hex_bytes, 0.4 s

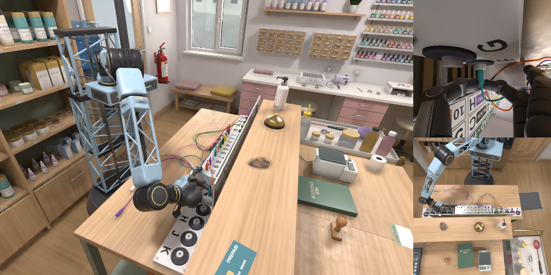R 44 624 628, 68 44 59, -63 -6 77, 3, tips 0 -16 157, 30 96 175, 0 10 159, -30 98 175. Camera 682, 2 52 85, 100 -4 0

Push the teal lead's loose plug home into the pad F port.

7ED8017F6800800800E1480075584A800901752800923875800915747
